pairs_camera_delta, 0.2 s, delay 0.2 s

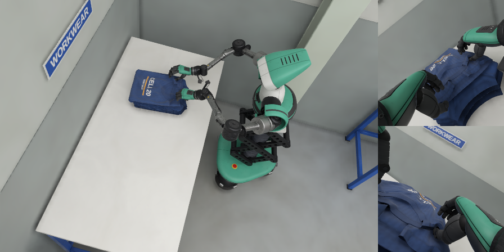R -113 -336 2199, -75 40 53, -66 -41 -63, 33, tips 14 23 125, 21 70 126, 4 70 125, -13 71 122, -28 73 110. L -42 -189 2111, -35 34 87, 88 44 18, 30, tips 15 -25 124, 21 -69 125, 4 -71 125, -12 -71 121, -28 -73 110. Base. Camera 2623, 12 -52 -85

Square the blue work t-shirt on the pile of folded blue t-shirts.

R: position x=+0 y=+0 z=+0 grip=-1 thumb thumb_x=+1 thumb_y=+0 thumb_z=+0 index index_x=+0 index_y=+0 index_z=-1 middle middle_x=+0 middle_y=+0 middle_z=+0 ring ring_x=+0 ring_y=+0 ring_z=+0 little little_x=+0 little_y=+0 little_z=+0 | L: position x=-31 y=+8 z=-20 rotation rx=+4.8 ry=-14.5 rz=+4.7 grip=+2 thumb thumb_x=+0 thumb_y=+2 thumb_z=+0 index index_x=+0 index_y=-2 index_z=+0 middle middle_x=+0 middle_y=+1 middle_z=+0 ring ring_x=+0 ring_y=+0 ring_z=+0 little little_x=+0 little_y=+0 little_z=+0
